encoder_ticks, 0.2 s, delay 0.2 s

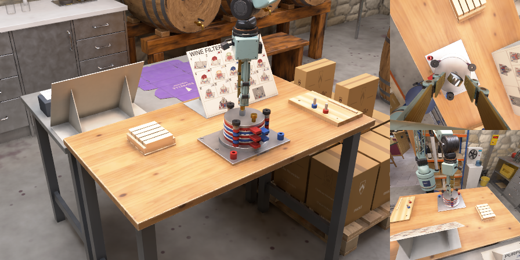R joints -24 31 92 0 57 147, 756 321 176, 0 0 -100, 84 -54 0, 64. Torso joints 40. Camera -432 1355 899, 72 -49 -48, -57 -82 -2
1777,2400,3094,2049,2696,3716,64,40

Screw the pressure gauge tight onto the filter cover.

1778,2401,3094,2050,2696,3291,64,40
